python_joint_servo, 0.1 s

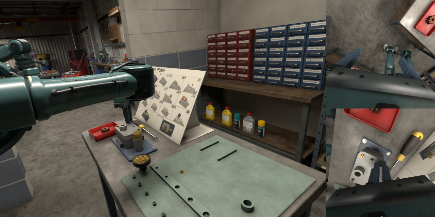R joints 86 16 -88 76 -94 89 131, 522 -49 79, 0 0 -100, 95 32 0, 9. L joints 101 77 -79 124 105 -106 50, 337 319 214, 0 0 -100, 0 -100 0, 110. Torso joints 402. Base. Camera 11 -631 376, 75 57 -33, 58 -81 -10
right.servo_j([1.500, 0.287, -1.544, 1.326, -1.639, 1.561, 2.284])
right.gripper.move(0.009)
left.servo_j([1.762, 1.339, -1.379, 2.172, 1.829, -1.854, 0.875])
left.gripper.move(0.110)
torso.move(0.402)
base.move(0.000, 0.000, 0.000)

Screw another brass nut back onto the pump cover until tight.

right.servo_j([1.501, 0.285, -1.542, 1.324, -1.640, 1.565, 2.365])
right.gripper.move(0.024)
left.servo_j([1.760, 1.339, -1.380, 2.172, 1.828, -1.853, 0.875])
